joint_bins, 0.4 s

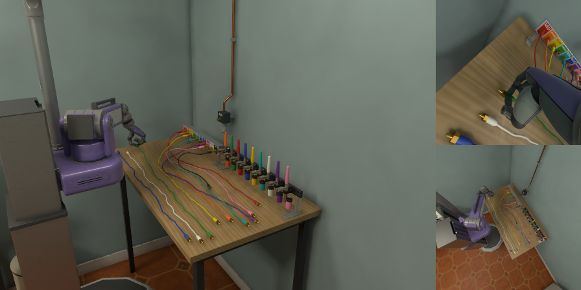R joints -59 81 16 -25 -74 68, 367 419 31, -22 -4 -98, 97 -9 -21, 0, tips 17 38 104, 19 57 103, 7 31 72, -8 28 66, -17 30 58. Torso joints 693. Base. Camera -190 -1332 742, 49 79 -36, 85 -53 0

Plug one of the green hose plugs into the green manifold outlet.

146 160 145 127 75 171 0 128 128 128 128 128 128 128 129 127 128 128 126 128 128 126 128 128 128 128
